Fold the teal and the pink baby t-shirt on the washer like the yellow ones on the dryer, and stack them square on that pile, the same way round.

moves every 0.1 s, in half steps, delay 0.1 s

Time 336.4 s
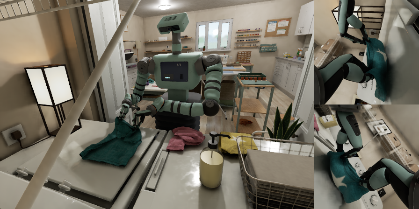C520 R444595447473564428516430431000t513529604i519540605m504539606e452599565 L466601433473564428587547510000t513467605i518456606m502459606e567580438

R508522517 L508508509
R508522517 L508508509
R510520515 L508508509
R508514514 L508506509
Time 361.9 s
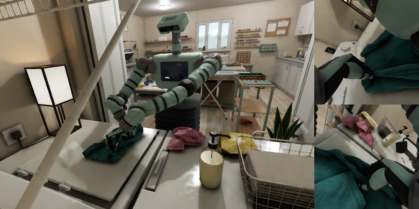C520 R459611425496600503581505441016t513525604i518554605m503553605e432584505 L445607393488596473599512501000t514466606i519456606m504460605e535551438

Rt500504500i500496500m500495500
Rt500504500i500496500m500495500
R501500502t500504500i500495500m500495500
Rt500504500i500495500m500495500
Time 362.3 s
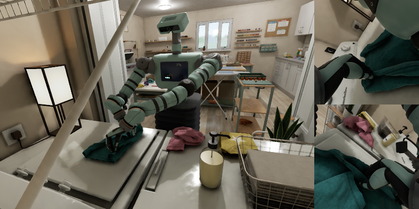C520 R459611425496600503581505441006t513530604i518549605m503547605e432584505 L445607393488596473599512501000t514466606i519456606m504460605e535551438

Rt500504500i500495500m500495500
Rt499505500i500495500m500495500
Rt499505500i500495500m500495500
Rt500507500i500494499m500495500
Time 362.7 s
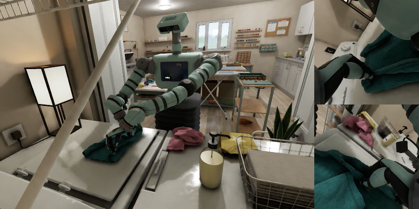C520 R459611425496600503581505441000t513531605i518545606m503543606e432584505 L445607393488596473599512501000t514466606i519456606m504460605e535551438

Rt500508498m500497499
R501500502t501518494i499489496m501493497
Rt502529489i497483492m501490495
Rt503531487i496481491m502489494
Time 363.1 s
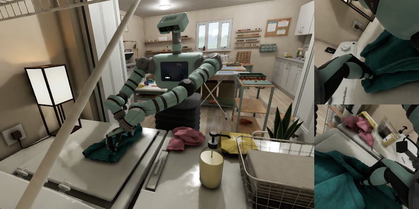C520 R459611425496600503581505441000t513532606i519542606m503540606e432584505 L445607393488596473599512501000t514466606i519456606m504460605e535551438

Ri496482491
R503500500t502530487
hold
R504498499
hold
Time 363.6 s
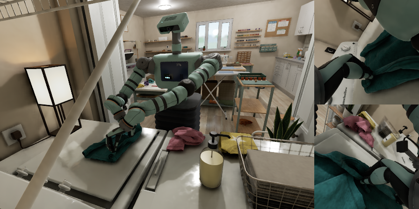C520 R459612425496600503581505441000t513534606i518543606m502538605e432584505 L445607393488596473599512501000t514466606i519456606m504460605e535551438

R504500499
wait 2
R504500502
R506500501
hold
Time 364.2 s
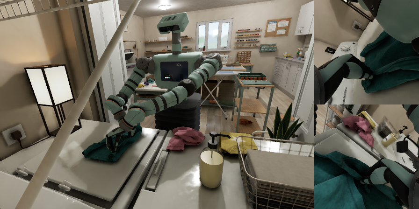C520 R459612424496600503581505441000t513534606i518543606m502538605e433584504 L445607393488596473599512501000t514466606i519456606m504460605e535551438

hold
R503500500
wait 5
R498492504499502498500
R492486506499506498500
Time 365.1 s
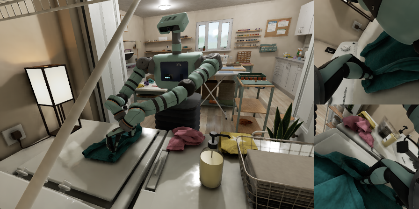C520 R459612424496600503581505441000t513534606i518543606m502538605e433584504 L445607393488596473599512501000t514466606i519456606m504460605e535551438

R489482509497508497500
R486478511497510497500
R486476514496512498500
R484476515495512497500
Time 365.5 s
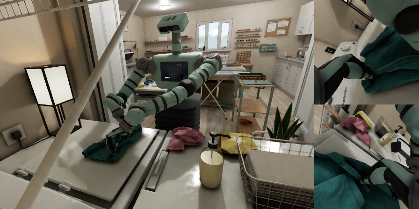C520 R457609426498600502577503437000t513534606i518543606m502538605e430583507 L445607393488596473599512501000t514466606i519456606m504460605e535551438

R483478517497514497500
R484482518500518500500
R487484518500520500500
R488484517500518500500
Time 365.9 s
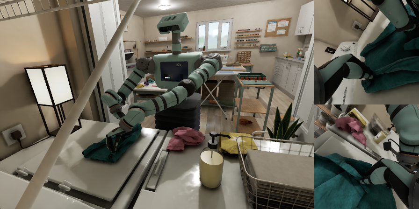C520 R452604429500600500569500428000t513534606i518543606m502538605e427584513 L445607393488596473599512501000t514466606i519456606m504460605e535551438

R488486517500516500500
R491488517500516500500
R493492516500514500500
R496496511500510500500
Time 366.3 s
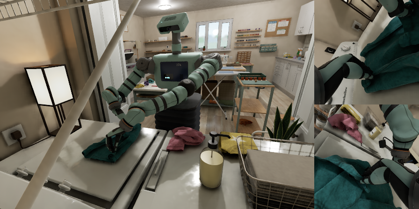C520 R449602433500600500559500419000t513534606i518543606m502538605e425584518 L445607393488596473599512501000t514466606i519456606m504460605e535551438

R499496506
hold
hold
R499496506500506500500
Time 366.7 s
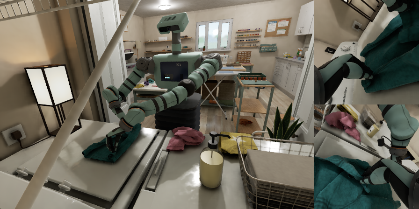C520 R448602434500600500556500417000t513534606i518543606m502538605e424584519 L445607393488596473599512501000t514466606i519456606m504460605e535551438

R498494510500510500500e505506506
R496494511500514500500
R496494511500516500500
R496496514501520502500
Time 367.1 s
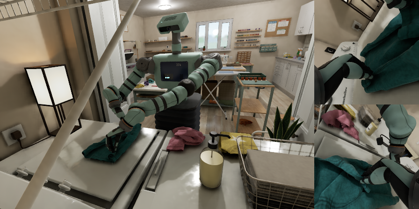C520 R447601436500600500550500413000t513534606i518543606m502538605e425585521 L445607393488596473599512501000t514466606i519456606m504460605e535551438

R496496514501522502500
R497494515500522500500
R495494517500524500500
R497496518500526500500
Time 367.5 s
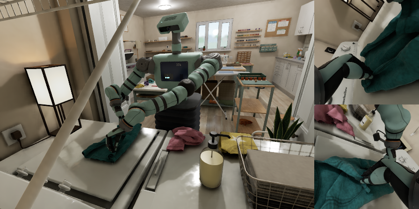C520 R446601438500600500535500407000t513534606i518543606m502538605e424585525 L445607393488596473599512501000t514466606i519456606m504460605e535551438

R499496518500526500500
R499498518500524500500
R501500517500524500500e511512514
R501502517501522502500e513514513
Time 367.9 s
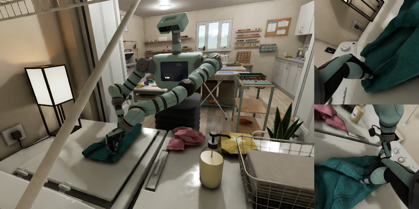C520 R445601442500600500517500401000t513535606i518544606m502538605e425587530 L445607393488596473599512501000t514466606i519456606m504460605e535551438

R503504516501520502500
R504506515500518500500
R504504515500518500500
R503504513500514500500
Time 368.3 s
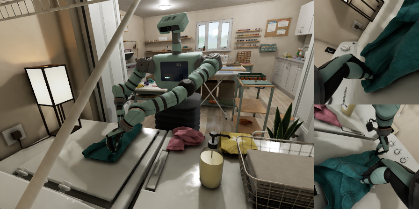C520 R445602445500600500501500400000t513535606i518544606m502538605e427589533 L445607393488596473599512501000t514466606i519456606m504460605e535551438

R505504509500510500500
R504502505500506500500
hold
hold
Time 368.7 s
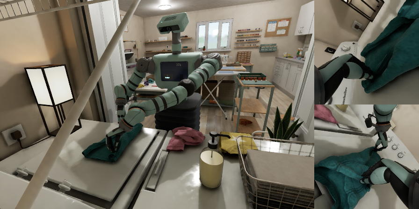C520 R445604447500600500493500400000t513535606i518544606m502538605e429591535 L445607393488596473599512501000t514466606i519456606m504460605e535551438

R504498502 L501494504498496501500
R507500502 L498494507495492504500
R508502501 L498494507494490505500
R507502499 L498494507494492505500
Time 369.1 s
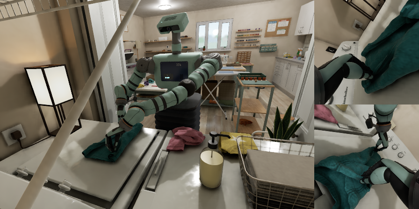C520 R445604447500600500493500400000t513535606i518544606m502538605e429591535 L444607394488595472599514504000t514466606i519456606m504461605e536552438

R507502499500502503500 L496494508494492505500
R507500499 L496494508494490505500
R507500499 L496494508495490504500
R507500499 L498494507495492504500
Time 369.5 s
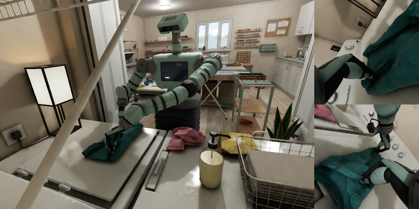C520 R446605447499600500492500400000t513535606i518544606m502538605e430592535 L442606395487593466598517510000t514466606i519456606m504461605e537552436

R506500501 L499494506
hold
hold
hold
hold
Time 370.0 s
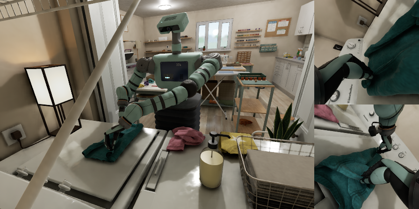C520 R447606447499600500492500400000t513535606i518544606m502538605e431592534 L441606395487592464597519513000t514466606i519456606m504461605e537552436

hold
L505496503
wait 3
Rt502525490i497483493m502495497 L501496502t502473489i498515493m500505496
Rt500509496i499497498m501505499 L500496503498500501500t500489496i499503498m500495499
